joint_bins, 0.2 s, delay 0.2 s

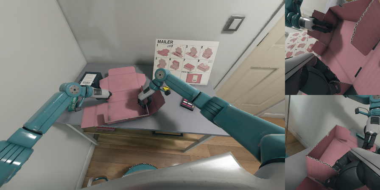R joints 49 22 -47 74 77 -82 -51, 461 -100 40, -21 -4 -98, 4 100 -5, 0, tips 14 42 124, 20 52 124, 1 54 125. L joints 45 29 -43 82 67 -57 -71, 565 135 56, 43 1 -90, -2 100 0, 0, tips 14 -39 124, 21 -50 125, 5 -51 125. Torso joints 332. Base. Camera 133 -15 581, 61 -12 -78, -19 -98 0

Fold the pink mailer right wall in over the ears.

130 126 127 122 128 127 126 1 128 128 128 128 129 129 128 128 128 111 135 129 145 109 149 128 0 128 128 128 128 128 128 128 128 128 128 128 128 128
